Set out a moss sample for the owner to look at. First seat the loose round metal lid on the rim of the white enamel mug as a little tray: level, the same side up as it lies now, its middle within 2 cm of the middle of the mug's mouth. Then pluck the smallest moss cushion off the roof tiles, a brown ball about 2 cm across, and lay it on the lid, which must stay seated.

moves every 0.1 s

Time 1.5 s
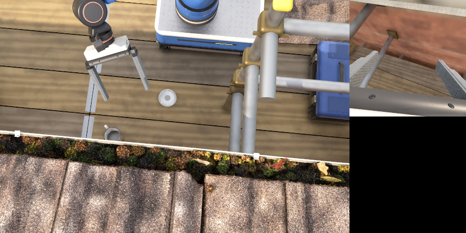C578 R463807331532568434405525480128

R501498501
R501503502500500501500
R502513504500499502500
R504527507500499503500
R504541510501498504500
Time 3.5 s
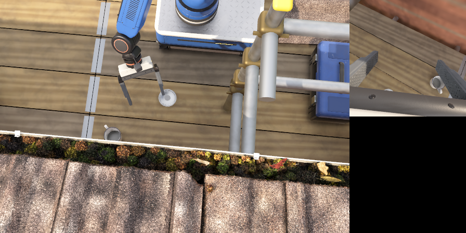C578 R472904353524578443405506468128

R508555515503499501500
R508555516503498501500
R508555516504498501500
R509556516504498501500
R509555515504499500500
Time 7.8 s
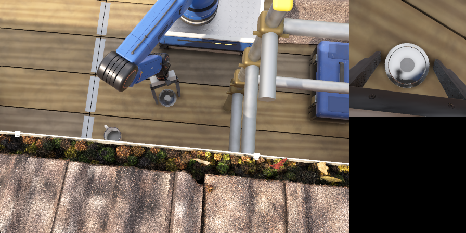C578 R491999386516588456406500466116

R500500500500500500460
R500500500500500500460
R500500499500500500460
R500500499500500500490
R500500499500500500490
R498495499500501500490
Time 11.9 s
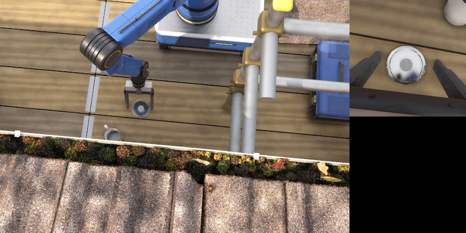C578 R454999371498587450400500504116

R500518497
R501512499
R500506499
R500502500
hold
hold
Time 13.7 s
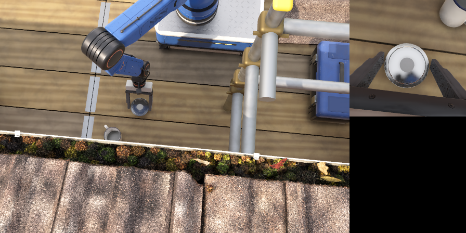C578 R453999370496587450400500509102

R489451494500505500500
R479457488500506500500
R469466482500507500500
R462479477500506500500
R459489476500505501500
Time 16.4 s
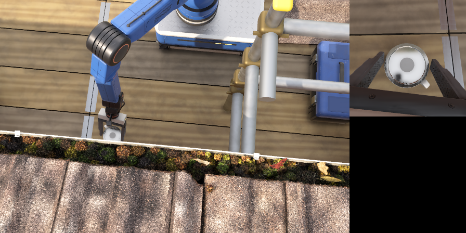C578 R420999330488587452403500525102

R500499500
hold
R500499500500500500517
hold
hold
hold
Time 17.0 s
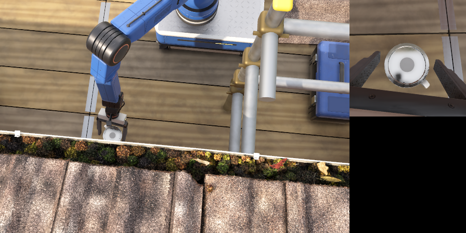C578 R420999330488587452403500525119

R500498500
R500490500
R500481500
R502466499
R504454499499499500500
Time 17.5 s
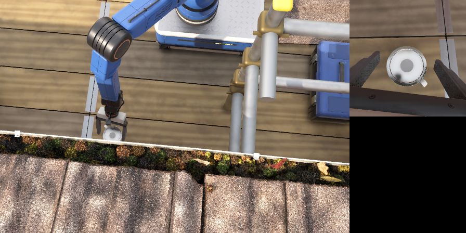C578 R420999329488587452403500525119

R507444498499497499500
R511441497499496498497
R515440496499495498500
R517441496499495498500
R518442495499494498500
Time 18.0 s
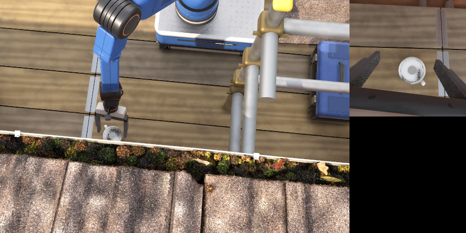C578 R426976328493586450402503518119

R520442494499494498500
R521442494498495499485
R522443495498495499477
R522443495498495500500
R522443494498495500492
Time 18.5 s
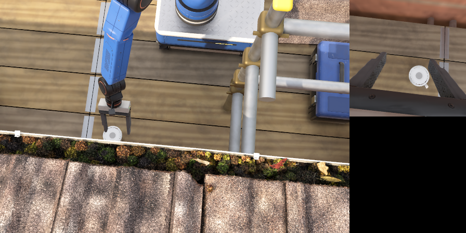C578 R437945325499585447400504508085

R523443494498495500500
R523444494498495500493
R523444494498496500500
R524444494497496500492
R524443495497496500500
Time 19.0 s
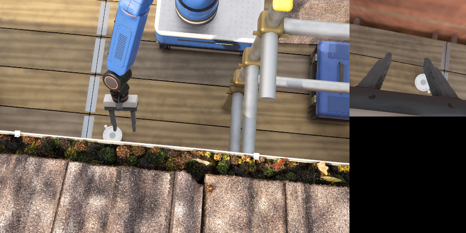C578 R449917322503582444400504500070

R523443495497496500492
R524443494498496500500
R524444494498495500492
R524443494498495500500
R524443494498496499493
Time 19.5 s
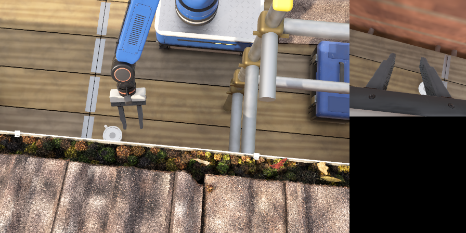C578 R461889319507581441400504493047

R524443495498497499500
R524444495498496500492
R525444494498496500500
R524444494498497500492
R525444495499497500500
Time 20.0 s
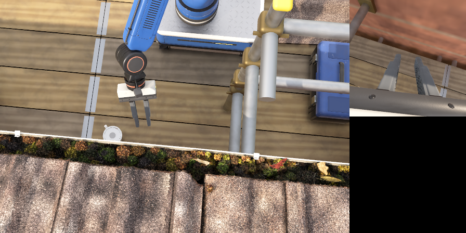C578 R472864317510579440401504488031

R524443495499496500500
R524443495
R524444495500498500500
R525445495500497501500
R525445494
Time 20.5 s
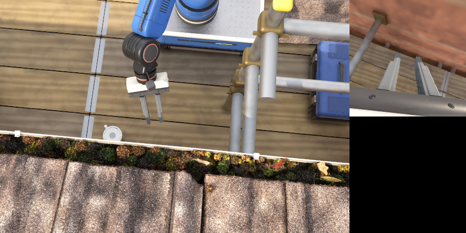C578 R485833314512579440402502482031

R525445494499498501500
R525444494499498501500
R525444492
R525445491500498501500
R525446489
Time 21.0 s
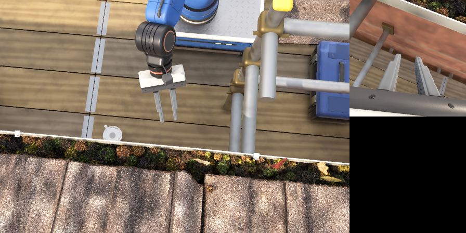C578 R498806310512579440402500480031

R526446486499498501500
R526448482
R527450478
R526455471499498500500
R525460464
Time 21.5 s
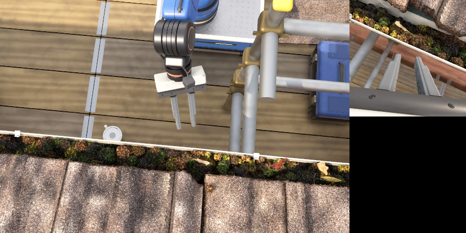C578 R511781299513579440403499478031

R524467457498497500500
R522472452
R519478450498498499500
R516482451
R512486459498499499500
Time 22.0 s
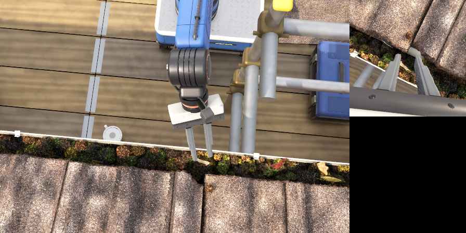C578 R521770275515578440403499475031

R508491471
R505494485
R502497494
hold
hold
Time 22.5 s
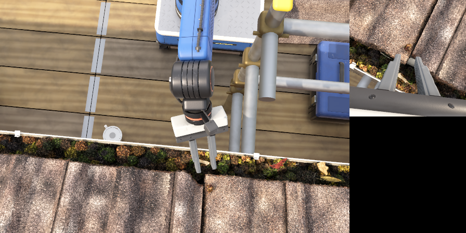C578 R522768269515578439403499475031

R501498501
hold
hold
R501498502
hold
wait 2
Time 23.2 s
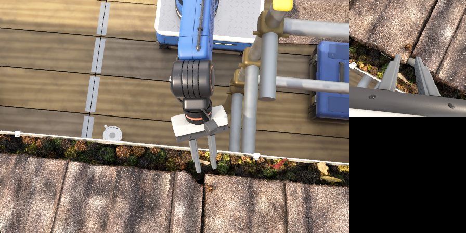C578 R522768269515577439403499475031

R503500494
R505504485
R507511473
R508515469
R507517474
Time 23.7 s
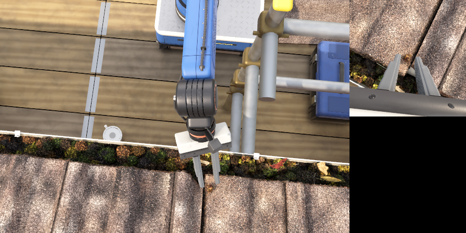C578 R525774258515578439403499475031

R505515484
R503512492
R502509496
R501504499
R501500501
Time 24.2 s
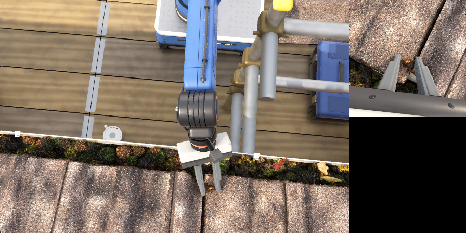C578 R526779255515577438403499475031

hold
hold
R501498501500500500483
R501497501
hold
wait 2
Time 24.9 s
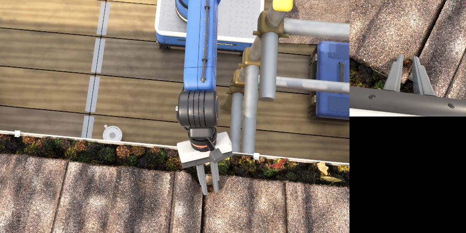C578 R526779255515577438403499475016

hold
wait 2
R500491504
R499483508
R496473517
R493470526
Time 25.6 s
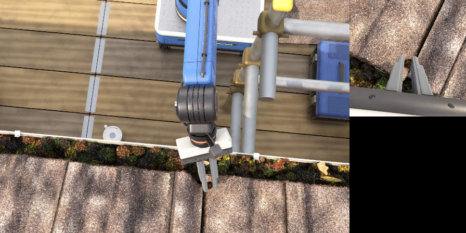C578 R525774258515577438403499475015

R488475541
R484488550500500499500
R480500555
R479511554
R478520551502500500500
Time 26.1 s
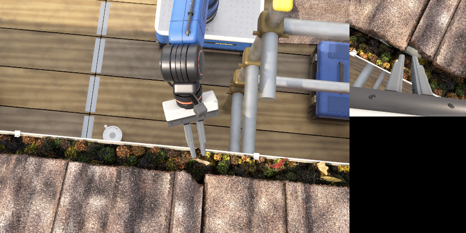C578 R516770281516577438403500475015

R479526547503501500500
R478533542503501499500
R478537538
R477542532502501500500
R477545527502501500500
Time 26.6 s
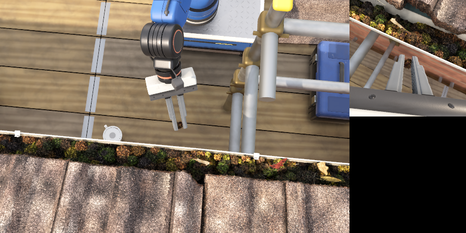C578 R504788302517578440403502476015

R477547523502501500500
R477549520501501500500
R477549517501502500500
R477550514
R478551512500502500500
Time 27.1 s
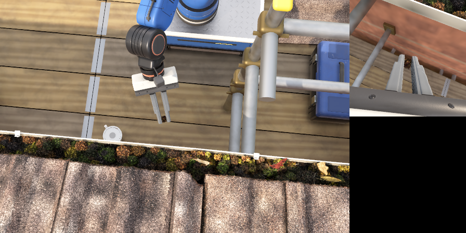C578 R492814311517579440403504478015

R478551511500502500500
R478551510500502499500
R478552509500502499500
R478552509500503500500
R478552509500503501500
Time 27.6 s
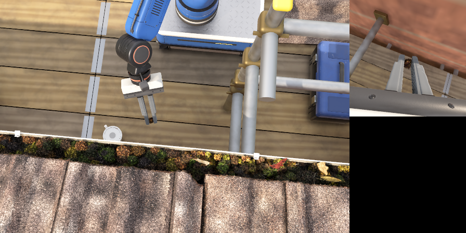C578 R480842315516578439402505481015

R478551508501503501500
R479552508501503500500
R479552508501503500500
R478552508501504500500
R478552507501504500500
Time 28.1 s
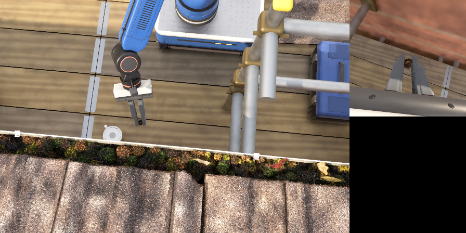C578 R469866318513578439401505485015

R478552508501504501500
R479553508502504501500
R478552508502504501500
R478553508502504500500
R478552509502504500500
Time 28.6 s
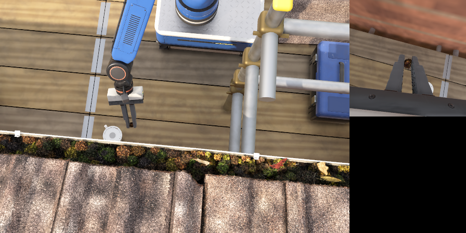C578 R457897322509580441400506493015

R479553509503505500500
R479552508503505500500
R479552508503505501500
R478552508503504501500
R479553508502504500500
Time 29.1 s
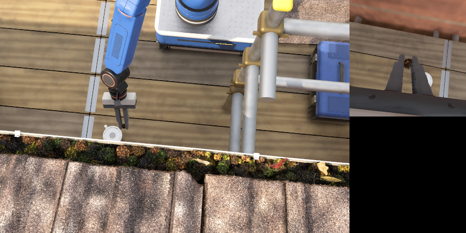C578 R446926326504583444400506501015

R479553508502505500500
R480552508502505501500
R480552508502505501500
R480553508502505501500
R480553508502505501500
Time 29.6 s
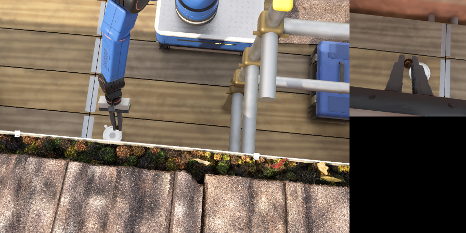C578 R435954329500585447401506509015

R481552508502506501500
R481553507501506501500
R483553507501506502500
R484553507501506503500
R485551506501505503500
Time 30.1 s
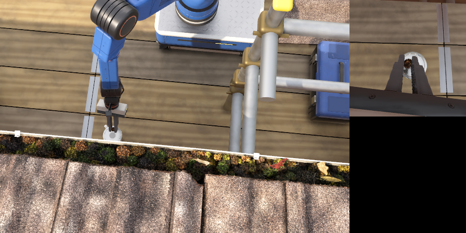C578 R426980332494586449402504518015

R487547505501504502500
R490535504501503502500
R494522503500503502500
R497509501
hold
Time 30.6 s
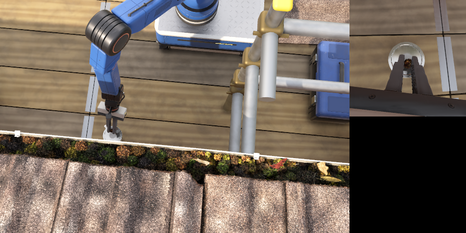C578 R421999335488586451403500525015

R500498500
hold
hold
hold
R500497499
hold
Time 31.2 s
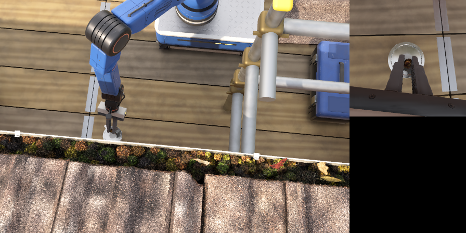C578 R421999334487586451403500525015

hold
hold
R499504496
R499511492
R499517492
R499517494
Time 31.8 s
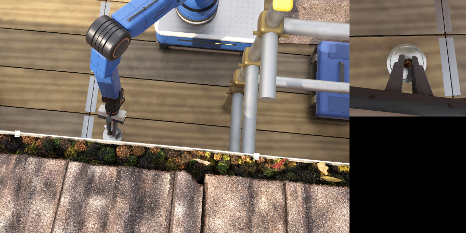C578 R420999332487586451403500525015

R499515496
R500509498
R500503500
hold
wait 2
R500498500500500500519
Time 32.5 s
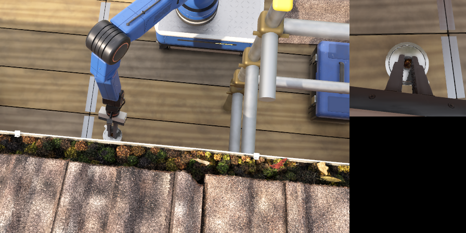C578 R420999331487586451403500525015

hold
hold
hold
R500497500
hold
R500492500500500500505
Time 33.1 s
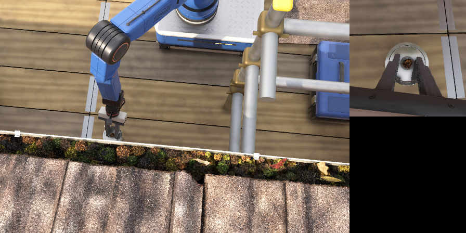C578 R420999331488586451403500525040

R500484501
R501471505500500500534
R503460511
R505452516500500500540
R506451519500500500539
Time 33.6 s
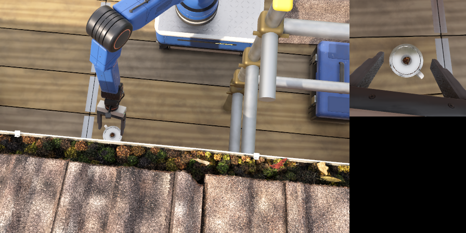C578 R421992336487586451403500525113

R506459518500500500525
R504470514
R502482508
hold
hold
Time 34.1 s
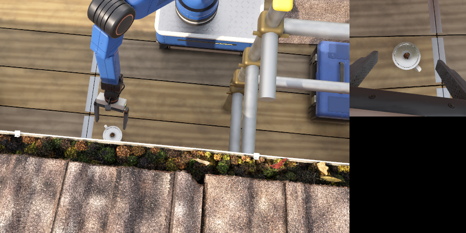C578 R423982340488586451403500525128

hold
hold
hold
hold
hold
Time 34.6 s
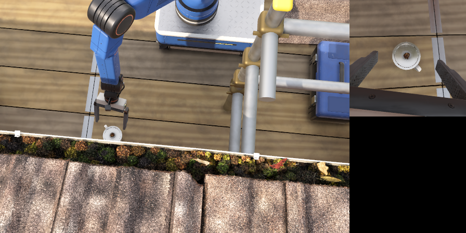C578 R422982340488586451403500525128

hold
hold
hold
hold
hold
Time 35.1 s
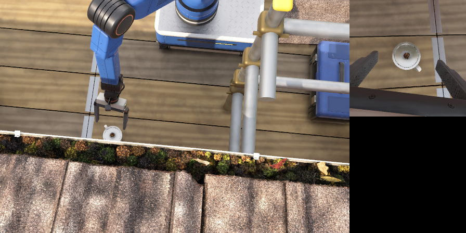C578 R422982340488586451403500525128

done
